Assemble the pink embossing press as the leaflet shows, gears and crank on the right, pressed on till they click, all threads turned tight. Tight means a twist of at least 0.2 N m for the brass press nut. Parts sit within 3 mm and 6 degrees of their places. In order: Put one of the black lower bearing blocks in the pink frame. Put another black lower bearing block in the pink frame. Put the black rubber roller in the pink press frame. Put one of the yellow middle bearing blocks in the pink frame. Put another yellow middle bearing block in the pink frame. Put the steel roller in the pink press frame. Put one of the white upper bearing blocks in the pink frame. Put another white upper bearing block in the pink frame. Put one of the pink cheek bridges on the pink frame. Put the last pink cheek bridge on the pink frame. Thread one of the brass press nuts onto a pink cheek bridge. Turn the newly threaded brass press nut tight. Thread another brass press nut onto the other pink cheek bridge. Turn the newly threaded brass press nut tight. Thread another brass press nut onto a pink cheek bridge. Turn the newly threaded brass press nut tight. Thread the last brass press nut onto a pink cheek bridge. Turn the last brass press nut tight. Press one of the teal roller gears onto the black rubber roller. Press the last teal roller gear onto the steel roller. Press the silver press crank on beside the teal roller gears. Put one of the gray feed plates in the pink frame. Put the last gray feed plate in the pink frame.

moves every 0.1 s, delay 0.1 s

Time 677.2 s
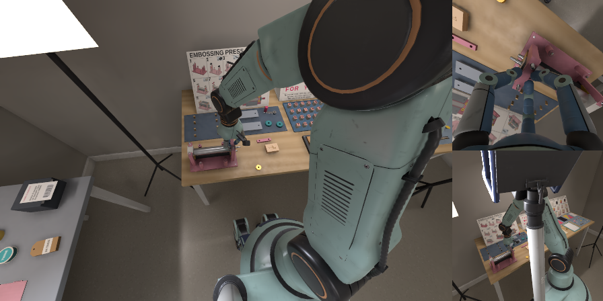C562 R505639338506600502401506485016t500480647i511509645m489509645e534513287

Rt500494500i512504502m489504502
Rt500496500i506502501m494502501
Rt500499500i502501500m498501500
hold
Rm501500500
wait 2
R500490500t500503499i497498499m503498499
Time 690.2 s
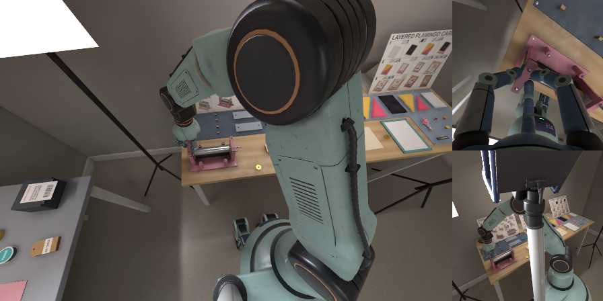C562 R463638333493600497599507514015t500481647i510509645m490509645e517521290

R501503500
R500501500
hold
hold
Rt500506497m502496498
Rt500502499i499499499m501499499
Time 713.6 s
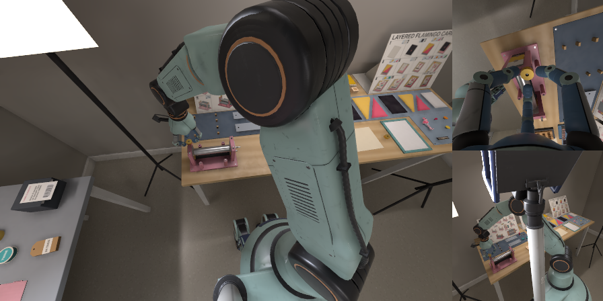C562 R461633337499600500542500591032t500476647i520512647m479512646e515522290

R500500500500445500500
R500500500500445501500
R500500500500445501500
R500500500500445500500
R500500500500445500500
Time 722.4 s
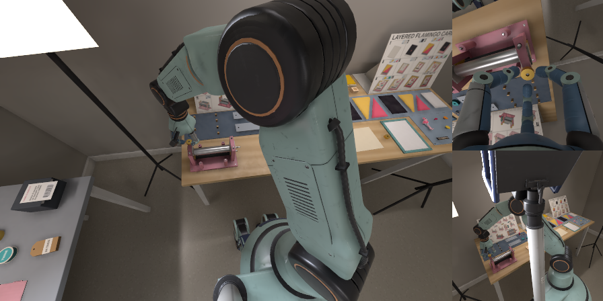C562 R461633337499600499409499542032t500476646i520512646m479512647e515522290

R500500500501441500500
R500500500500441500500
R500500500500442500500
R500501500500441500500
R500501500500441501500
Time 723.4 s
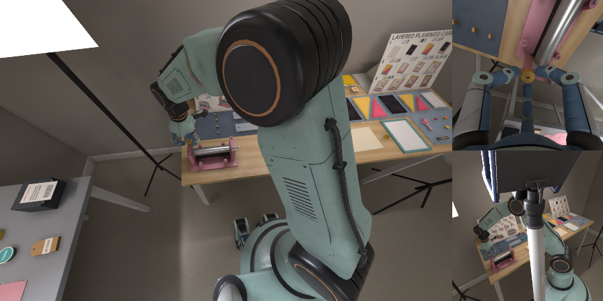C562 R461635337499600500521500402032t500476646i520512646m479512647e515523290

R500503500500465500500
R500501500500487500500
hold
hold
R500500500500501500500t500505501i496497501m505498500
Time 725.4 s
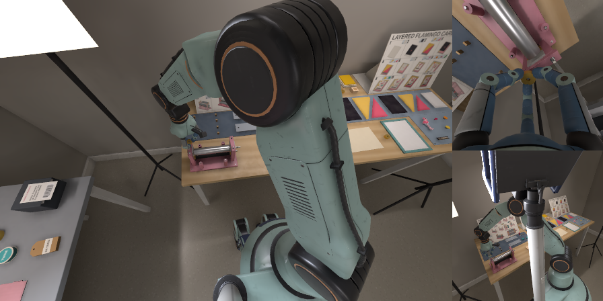C562 R462636337499600500404499471017t500484646i515508646m485508646e515523291

R499498500500558499500
R499498500500558500500
R499499500500560500500
R500498500500559500500
R499498501500559500500
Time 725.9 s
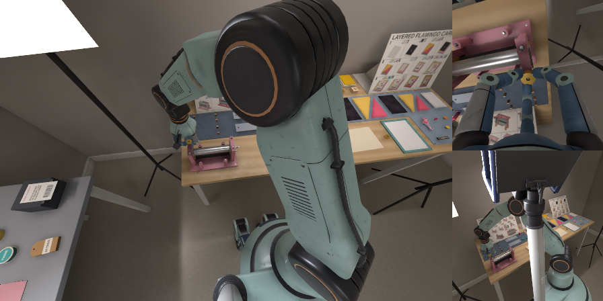C562 R461636337499600500431500573017t500484646i515508646m485507646e514523291

R499498501500558500500m524488484
R500498501500559500500
R500498501500559500500
R500498501500560500500
R500498501500560500500
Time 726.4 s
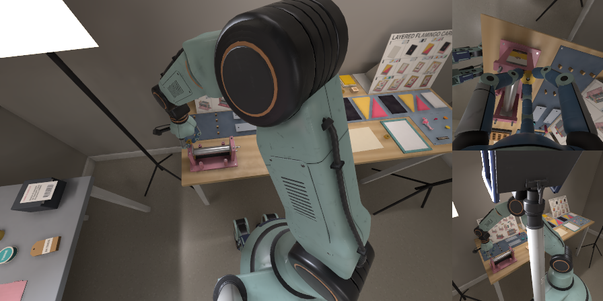C562 R461636337499600500534500594017t500484646i515508646m485508646e515523291

R500498502500558500500
R500498502500558499500
R501498501500559499500
R501498501500559500500i474486482m525489484
R501498501500559500500
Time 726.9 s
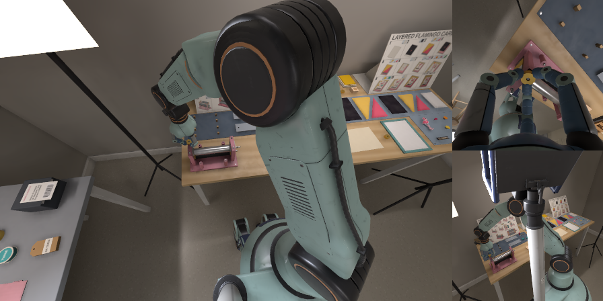C562 R461636337499600500599501513017t500484646i515508646m485507646e515523291

R501498501500556500500
R501498501500535499500
hold
hold
hold
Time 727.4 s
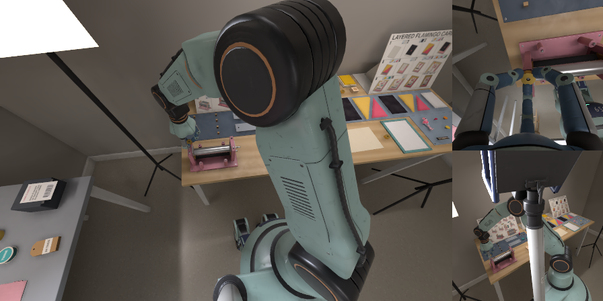C562 R461636337500600500587500450017t500484646i515508646m485508646e514524291

Rt500511495i486492492m513494493
R502498501500499500500t500501500i499500500m501500500
R502497501500495500500t500498500i502501500m498501500
R501497500500489500500t500496500i504502500m497502500
R501495500500471500500t500494499i505503499m496503499
R501494500500453500500t500494499i504503500m496503499
R500495500500446501500t500496500i502502500m498502500
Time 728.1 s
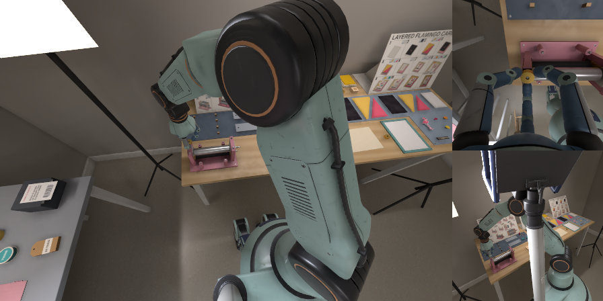C562 R461635337500600500598500480028t500478646i519511646m481511646e515523290

R500497500500445501500t500499500
R500499500500444500500
R500500500500445500500
R500500500500445500500
R500500500500444501500
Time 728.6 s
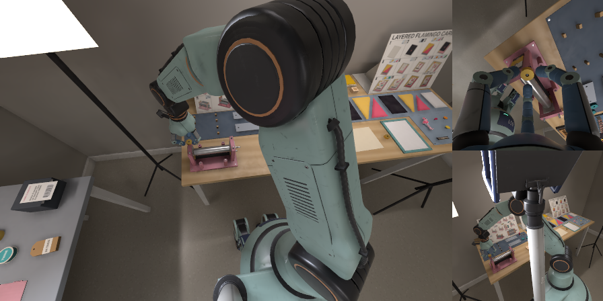C562 R461633337500600500567500574032t500476646i520512646m479512646e515522290

R500500500500444501500
R500500500500445500500
R500500500500444500500
R500500500500444500500
R500500500500445500500
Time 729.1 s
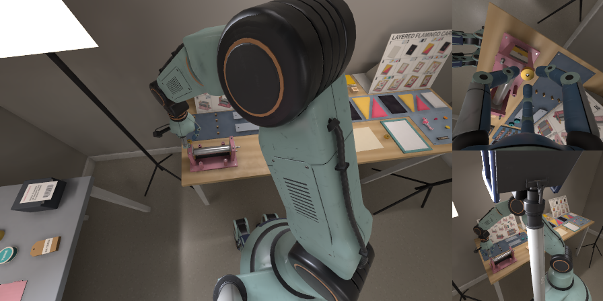C562 R461633337499600500469500595032t500476646i520512646m479512646e515522290

R500500500500445501500
R500501500500444501500
R500502500500445500500
R500504500500445500500
R500505500500445500500
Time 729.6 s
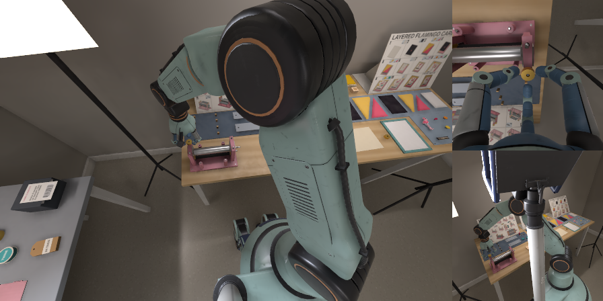C562 R461634337499600500402499521032t500476646i520512646m479512646e515523290

R500505500500445500500
R500504500500448501500
R500502500500468501500
R500501500501489500500
hold
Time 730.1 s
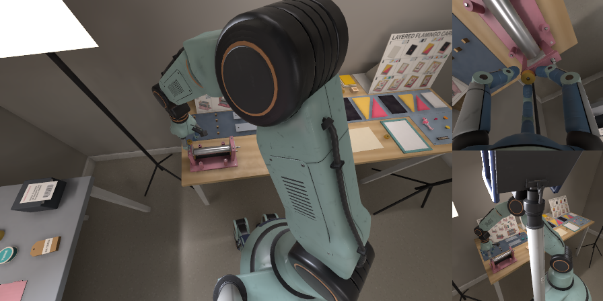C562 R461636337499600500417499444032t500476646i520512646m479512646e514523291

R500500500500500500500
hold
hold
Rt500505500i496497500m504497500
Rt500502499i498499499m502498499
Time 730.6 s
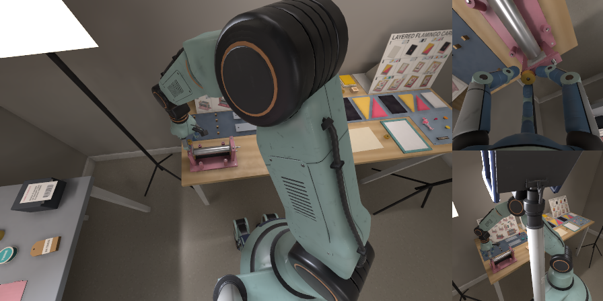C562 R461636337499600500417499444031t500477646i520512646m480512646e515523291

R500500500500501500500t500508497i489494495m511494495
R500500500500503500500t500504500i496498500m504498500
R500500500500507500500t500502501i502501501m499501501
R500499500500514500500t500499500i498499499m502499499
R500500500500529500500t500508496i486493493m513492493
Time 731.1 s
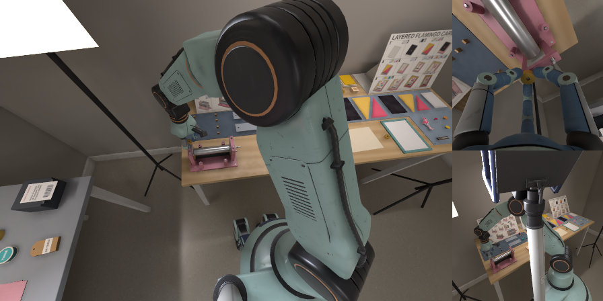C562 R461636337499600500413499451023t500482646i518510646m483510646e515523291

R500500500500544499500t500515492i479488487m521488487
R500500500500550499500t500512494i483491490m516490490
R501500500500551500500t500513493i482490489m518489489
R501499500500551500500t500515492i479489487m519487487
R500499500500551500500t500516491i478488486m520486486
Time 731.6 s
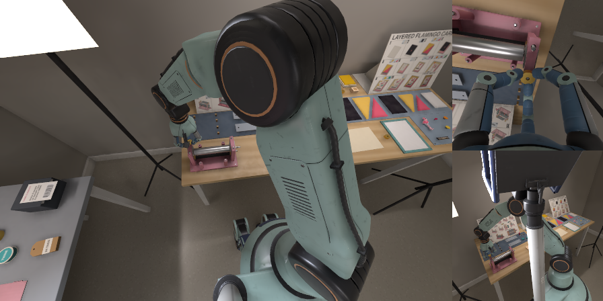C562 R461636337500600500408500540018t500483645i515508645m486509645e514523291

R500499500500551500500
R500499500500550500500
R500499500500551500500
R500499500500551500500
R500499500500551500500
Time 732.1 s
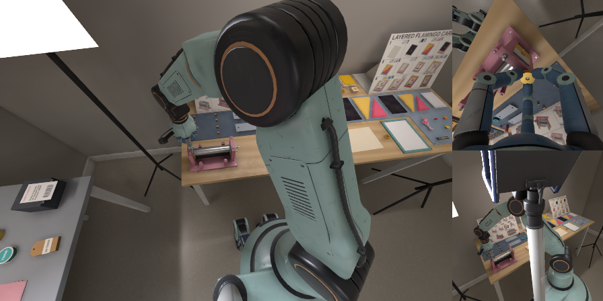C562 R461636337499600500480500598018t500483645i515508645m486509644e514523291

R500499500500548500500
R500499500500530500500
R500499500500511500500
Rt500514493i482490489m518488489
Rt500510495i486493492m513491492
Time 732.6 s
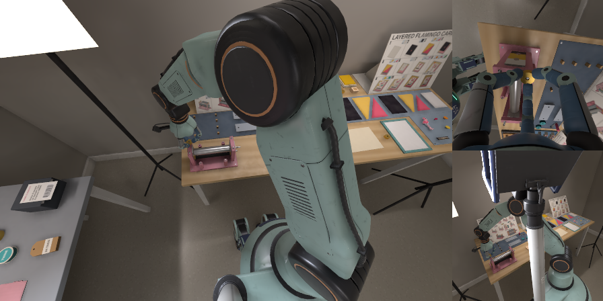C562 R461636337499600500526500597019t500483645i515508645m485509645e514523291

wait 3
R500498500
hold
hold
R500499500500511500500t500516491i480489487m519487487
R500499500500523500500t500526483i469482475m531481474
R500498500500529500500t500529481i466481471m534479470
R500498500500529500500t500523486i471484478m528482478
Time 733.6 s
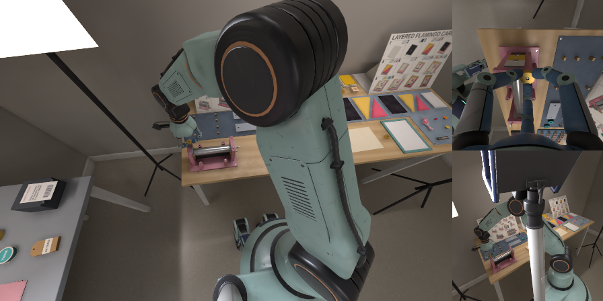C562 R461636337499600500546500589017t500483644i515508644m486508644e515523291

R499498500500527500500t500526483i468482474m531480474
R499498501500524500500t500529480i465481469m533478469
R499498501500521500500t500531478i463480466m535477466
R499498501500519500500
R500498501500517500500t500530479m536481467
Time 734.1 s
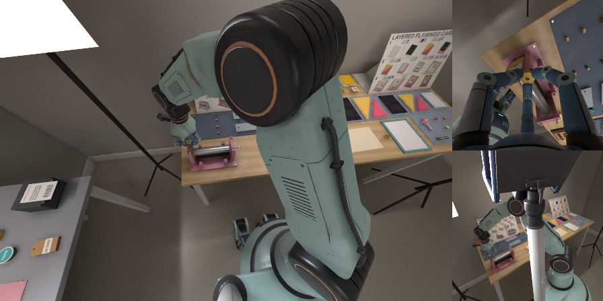C562 R461636337499600500581501559016t500484644i515508644m485504644e514523291

R500498501500517500500i463479466m537485468
R500498501500517500500
R500498501500517500500
R500498502500517500500
R500498502500517500500
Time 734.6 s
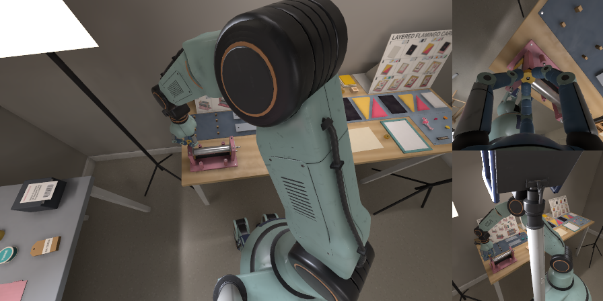C562 R461636337499600500595501530016t500484644i517506644m487505644e514523291

R500498502500518500500
R500498503500517500500i460482465m534483469
R500498503501510500500
Ri458484465
hold
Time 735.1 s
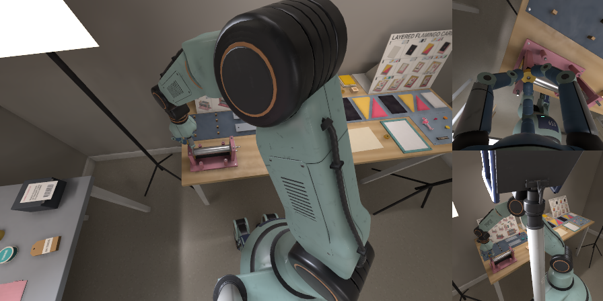C562 R461636337500600500600500506016t500484644i519504645m489508643e514523291

Rt500529480i458485465m532480470
R501498504500502500500
R501498504500507500500i457485464
R501498504500512501500
R501498504500515501500i457485463
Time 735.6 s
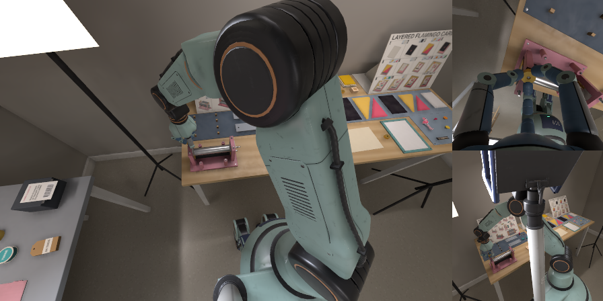C562 R461636337499600500600501497016t500484644i518505645m488507643e515523291

R501498504500516500500
R501498503500516500500
R501498502500515500500t501529480i458487464m533477468
R501498501500509500500t501528481i459489466m535475466
R502498500500503500500
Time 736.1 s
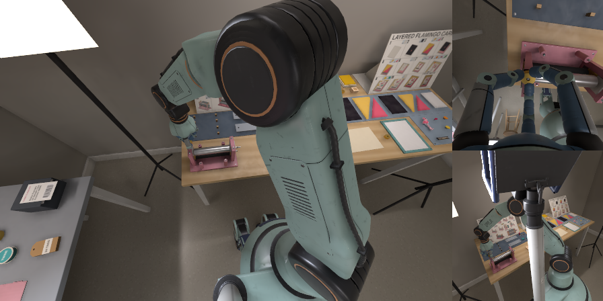C562 R461636337499600500596501472016t500485643i516503644m487511644e515523291

hold
Rt501527481i458491465m533473465
Rt501521487i465490473m528478476
Rt500508496i487497494m511491494
Rt500499500i501500500m500501500
R501499500t500497500i502502500m498501500
Rt500496500i504503500m496502500
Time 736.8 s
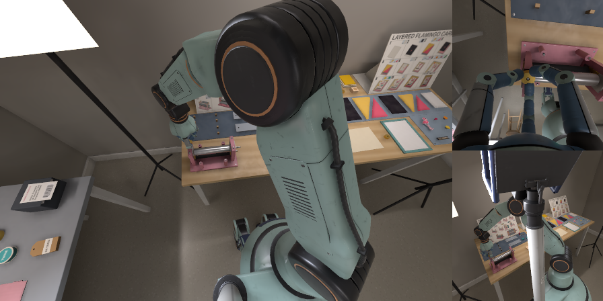C562 R461636337499600500596501471020t500483644i518502645m486512645e515523291

Rt500491501i507508501m492503500
Rt500490502i506510502m491502501
Rt500494502m493501501
hold
Rt500499501m499500501
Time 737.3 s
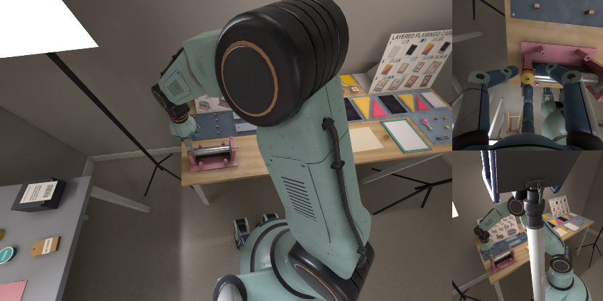C562 R461636337499600500596501471039t500473646i524513646m477514646e515523291

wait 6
Rt500503499i497499499m504497499
R500500500500499500500t500510497i488494496m512492495
R500500500500496500500t500505499i494497499m506496498
R500499500500490500500t500510496i487493494m512493494
R500497500500475500500t500495502i506503503m494504503
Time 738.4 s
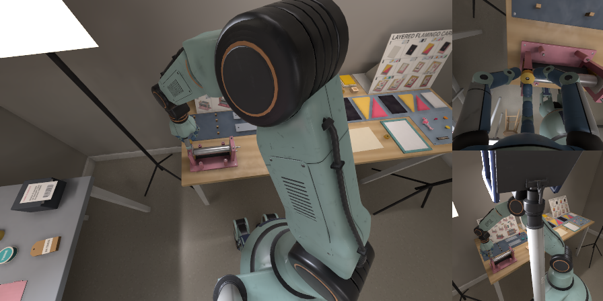C562 R461636337499600500598501478023t500480644i516509644m484509644e515523291

R500497500500461500500i507504503m492505503
R500500500500454500500t500492503i509505504m490506504
R500503500500456500500t500497501i504502501m496502501
R500503500500472500500i501500500
Rm501499500
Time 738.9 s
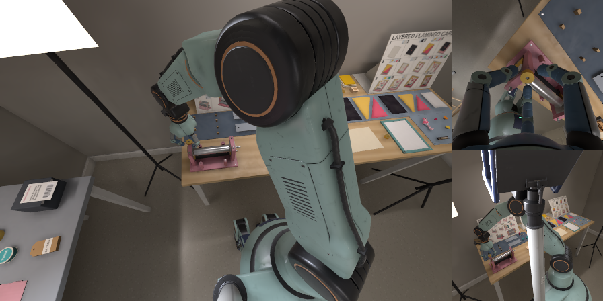C562 R461636337500600500589500546038t500473647i523513647m476514647e514523291

Ri499500500m501499500
hold
Rt500505500i495497500m505497500
Ri495497500
Rt500505500i495497500m505497500
Rt500505500i495497500m505497500
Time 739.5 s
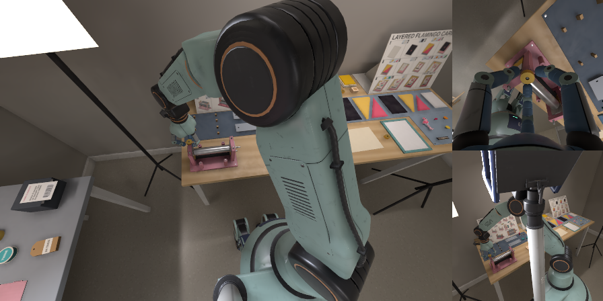C562 R461636337500600500588500547028t500478647i519511647m481511647e514523291

R500500500500502500500t500505500i495497500m505497500
R500500500500508500500t500505500i495497500m505497500
R500500500500513500500t500501499i497499499m502499499
R500500500500516500500t500515492i480489488m519489488
R500501500500516500500t500528483i466481472m533480472
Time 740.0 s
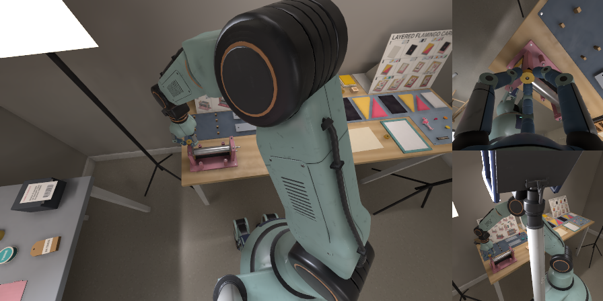C562 R461636337500600500594500534021t500481647i516509648m485510648e514523291

R500500500500510500500t500532479i462479466m537477466
Rt500532478i461479465m535475466
Rt500535475i459478460m535472463
Rm533471463
R500499501500501500500
R500499501500505500500m533470463
R500499501500510500500
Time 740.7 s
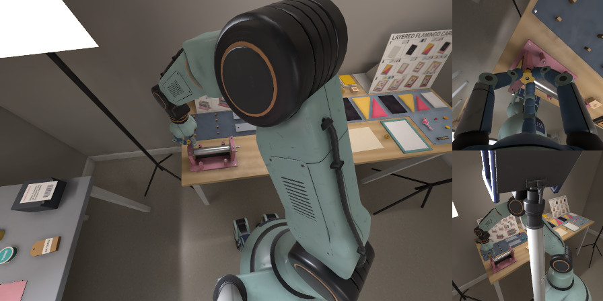C562 R461636337500600500598501522016t500483646i515507646m490511645e514523291

R499499501500512500500i458479459
R499499501500511500500m531469464
R500499501500507500500
Rt501535475i457482459m529467464
hold
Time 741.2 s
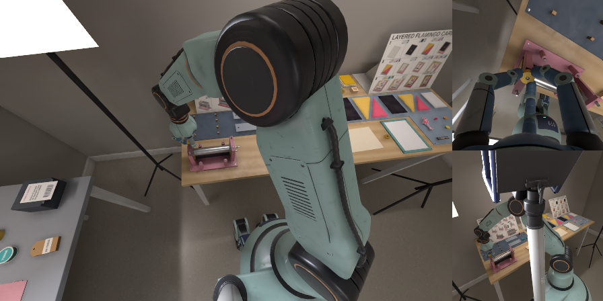C562 R462636337499600500600501506017t500483646i516505646m492512644e515523291

hold
R499499502500506500500t501535475i456482460m529466464
R499499502500511500500
R500499502500512500500t501535475i456483460m528465464
R500499502500512500500t501535475m528464464
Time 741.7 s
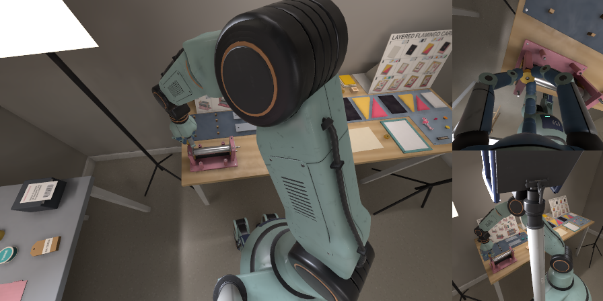C562 R461636337499600499600501497016t500483646i516505646m492512645e514523291

Rt501535474
Rt501535475i456484461m527463464
R499499502500502500500t502535474
Rt502535474
Rt502535474m527463463
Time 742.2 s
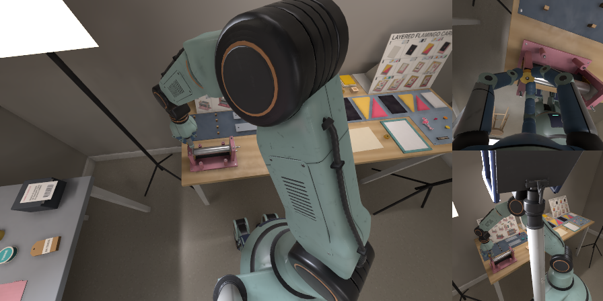C562 R461636337499600499599501489016t500483646i515506646m491512645e514523291

Rt501528482i465484472m525468471
Rt500510495i486495493m510490494
Rt500499500i501501500m499500500
Rt500497500i502502500m497501500
Rt500495500i503503500m496501500
Rt500490500i509507500m488502500
Rt500492500i507506500m487502500
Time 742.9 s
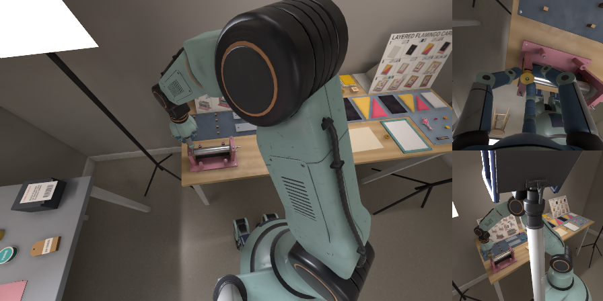C562 R461636337499600499599501488025t500478646i518508646m487515646e515523291

Rt500496500m487500500
Rm495499500
Ri500501500
hold
hold
R500491500
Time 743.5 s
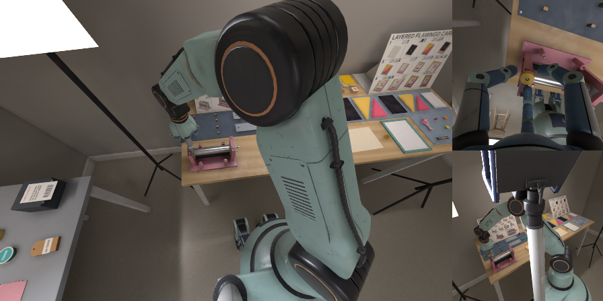C562 R461636337499600499599501488040t500472646i524514646m475514646e514523291

R500482500
R500478499
R500481500
R500488500
R500496500500500499500
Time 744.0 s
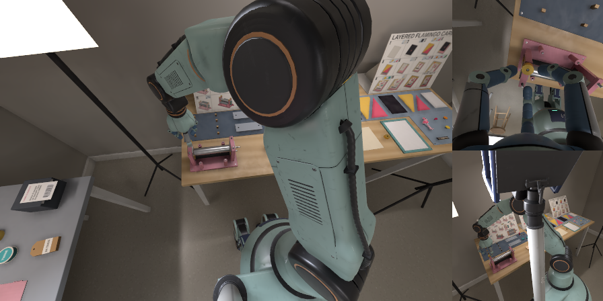C562 R461627337499600500599501488040t500472646i524514646m475514646e517520288

R500500500
hold
hold
B501499500
B502496500
B502492500
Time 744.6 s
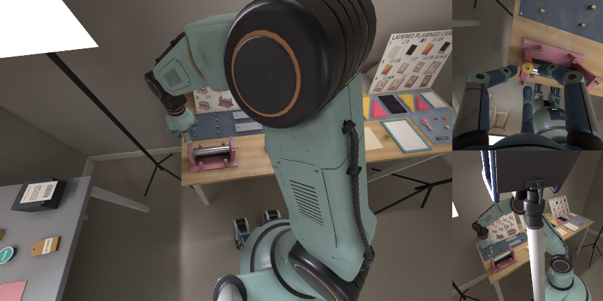C562 R461627337500600500599500488040t500472646i524514646m475514646e517520288

B503488500
B504485500
B505483500
B506480500
B507477500
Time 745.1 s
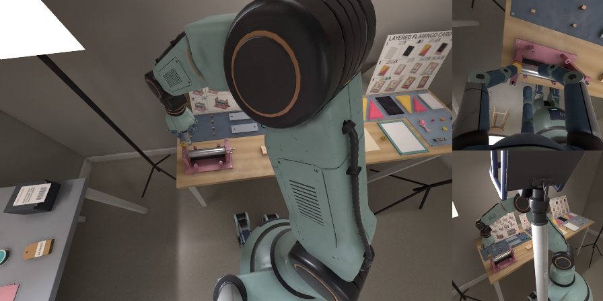C562 R461627337500600500599500488040t500472646i524514646m475514646e518520289

B507475500
B507472500
B508470500
B509468500
B510466500
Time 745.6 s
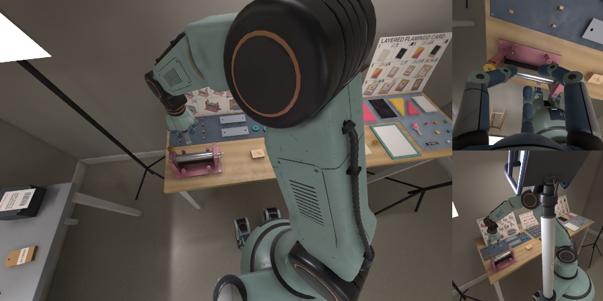C562 R461627337500600500599500488040t500472646i524514646m475514646e519520289

B510465500
B511463500
B511462500
B511461500
B511461500
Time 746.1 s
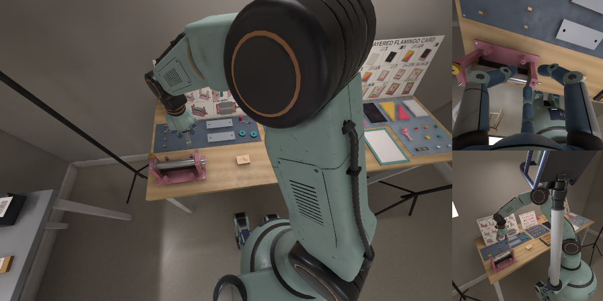C562 R461627337500600500599500488040t500472646i524514646m475514646e519520289

B511460500
B511461500
B511461500
B511461500
B511462500
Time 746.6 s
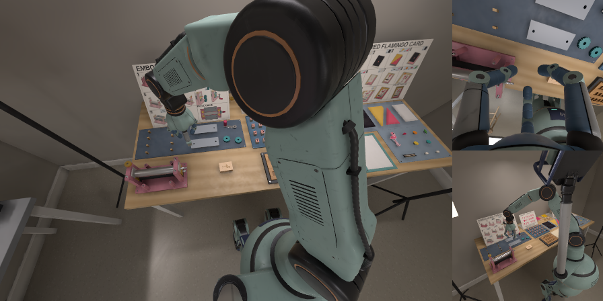C562 R461627337500600500599500488040t500472646i524514646m475514646e519520289

B510464500
B510465500
B510466499
B509468499
B508471500
